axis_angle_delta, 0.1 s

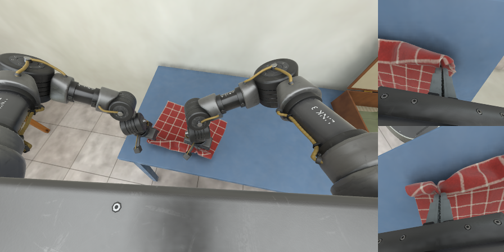R 399 -25 73, 14 -4 -99, 27 96 0, 2. L 441 206 76, 25 -7 -97, 27 96 0, 2. Base. Head 3 60. Camera 117 4 754, 50 3 -87, 5 -100 0

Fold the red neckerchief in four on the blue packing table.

right position: -0.9 0.6 -1.1; gripper: 0.1
left position: -1.2 0.7 -1.1; gripper: 0.2
base: 0.0 0.0 0.0
